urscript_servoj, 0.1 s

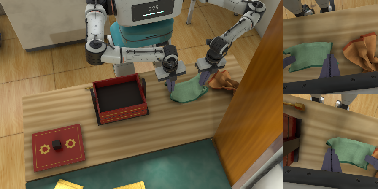R joints 96 16 -97 97 96 -78 80, 422 12 56, 1 10 -99, -1 99 10, 2. L joints 87 47 -86 109 92 -87 62, 431 173 57, -1 -10 -99, 0 99 -10, 2. Torso joints 248. Base. Camera 1152 -358 1227, -53 16 -84, 28 96 1
servoj([1.6818, 0.2738, -1.6954, 1.6953, 1.6747, -1.3598, 1.4011]) # right
rq_move(251) # right
servoj([1.5161, 0.8239, -1.4957, 1.9102, 1.6022, -1.5272, 1.0858]) # left
rq_move(251) # left
set_torso([0.248])
set_base([0.000, 0.000, 0.0000])

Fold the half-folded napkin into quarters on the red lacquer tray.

servoj([1.7178, 0.2959, -1.6483, 1.7084, 1.7197, -1.3949, 1.4124]) # right
rq_move(255) # right
servoj([1.5531, 0.8270, -1.4503, 1.9134, 1.6629, -1.5624, 1.0827]) # left
rq_move(254) # left
set_base([0.000, 0.000, 0.0001])
